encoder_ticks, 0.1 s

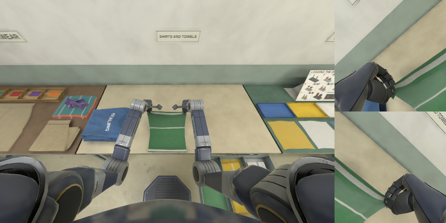R joints -27 22 24 79 -9 -62 0, 572 -123 1032, 1 0 -100, 100 6 1, 1, tips 19 40 124, 21 56 126, 4 55 124, -13 50 122, -28 52 109. L joints 1 21 -15 79 -2 -63 12, 572 124 1033, 2 0 -100, -100 5 -2, 2, tips 15 -42 122, 21 -58 125, 4 -59 125, -12 -54 122, -27 -57 109. Torso joints 833. Base. Head 0 54. Camera 106 0 1684, 58 0 -81, 0 -100 0
1738,2304,2325,2947,1947,1343,2045,1,19,40,124,21,56,126,4,55,124,-13,50,122,-28,52,109,2061,2292,1876,2951,2023,1333,2190,2,15,-42,122,21,-58,125,4,-59,125,-12,-54,122,-27,-57,109,833,0,0,2048,2048,2667

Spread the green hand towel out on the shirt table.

1744,2340,2348,2870,1936,1406,2025,0,17,54,117,20,45,121,4,51,123,-13,50,122,-28,52,109,2058,2326,1879,2877,2027,1385,2191,0,17,-53,118,20,-50,122,4,-55,123,-12,-55,122,-27,-57,109,833,0,0,2048,2049,2667
